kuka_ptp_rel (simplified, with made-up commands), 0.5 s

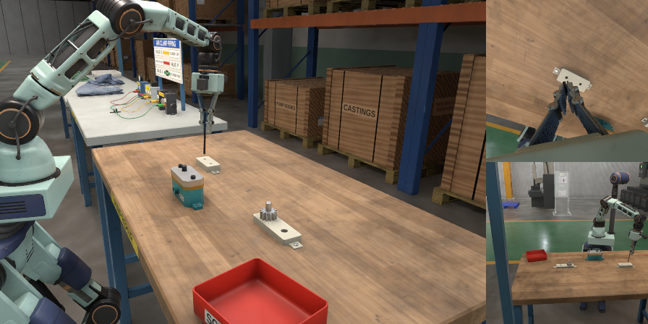R joints -7 43 39 73 -27 79 -12, 520 268 131, -7 -8 -99, 84 -54 -2, 5. Torso joints 323. Base. Camera 373 -1008 431, 20 93 -31, 98 -21 0

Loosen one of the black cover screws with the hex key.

PTP_REL {A1 8.98, A2 -14.21, A3 -6.14, A4 11.33, A5 13.05, A6 -4.28, A7 35.45}
GRIP(0.0)
